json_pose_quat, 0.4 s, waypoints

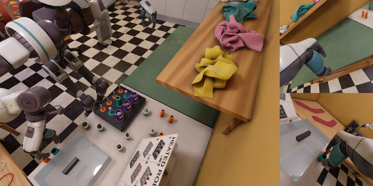R 496 -530 101, 1 1 -100, 19 -98 -1, 24, tips 22 27 153, 22 89 155, 9 54 92. L 489 446 240, 0 0 -100, -100 0 0, 34, tips 21 -21 153, 21 -95 155, 9 -54 93. Base. Camera 960 -480 722, -33 53 -78, 87 50 -3
{"right": {"position": [0.496, -0.530, 0.101], "rotation": [0.005, -0.996, -0.094, -0.004], "gripper": 0.024, "thumb": [0.022, 0.027, 0.153], "index": [0.022, 0.089, 0.155], "middle": [0.009, 0.054, 0.092]}, "left": {"position": [0.489, 0.446, 0.240], "rotation": [0.000, 0.706, -0.708, -0.002], "gripper": 0.034, "thumb": [0.021, -0.021, 0.153], "index": [0.021, -0.095, 0.155], "middle": [0.009, -0.054, 0.093]}, "base": [0.000, 0.000, 0.000]}

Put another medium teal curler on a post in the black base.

{"right": {"position": [0.494, -0.539, 0.092], "rotation": [-0.002, -0.996, -0.090, -0.003], "middle": [0.009, 0.054, 0.093]}, "left": {"position": [0.490, 0.447, 0.240], "rotation": [0.000, 0.706, -0.708, -0.003], "gripper": 0.033, "thumb": [0.021, -0.020, 0.153], "index": [0.021, -0.096, 0.155], "middle": [0.009, -0.055, 0.092]}}
